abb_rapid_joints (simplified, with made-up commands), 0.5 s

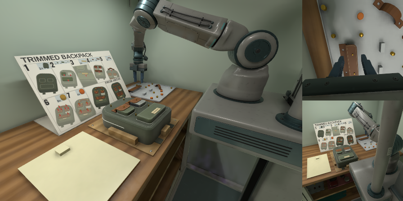R joints -16 68 -58 81 61 64 34, 640 -165 65, 0 0 -100, -100 -7 0, 42. Torso joints 554. Base. Camera 94 587 324, 46 -79 -40, -86 -52 3
MoveAbsJ [-16.0,68.4,-57.6,81.2,60.5,64.2,34.3], v10, fine, tool0;
g_MoveTo 42.4;
Set_torso [553.9];
Set_base [0.0,0.0,0.0];

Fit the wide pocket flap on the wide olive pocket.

MoveAbsJ [-15.6,68.9,-57.2,80.7,60.8,63.7,34.2], v10, fine, tool0;
